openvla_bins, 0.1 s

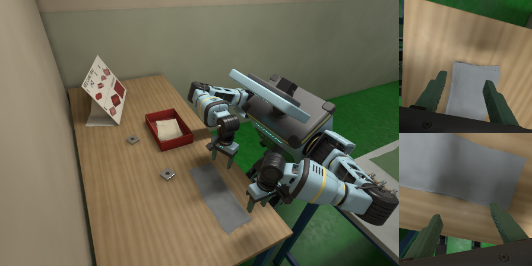R 98 128 1055, -6 78 62, -78 -42 45, 70. L 213 272 881, -11 79 61, -88 21 -42, 54. Base. Camera 1688, 6 -77 -63

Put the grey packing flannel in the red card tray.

128 130 125 127 136 135 163 128 129 123 129 129 127 130 128 128 128
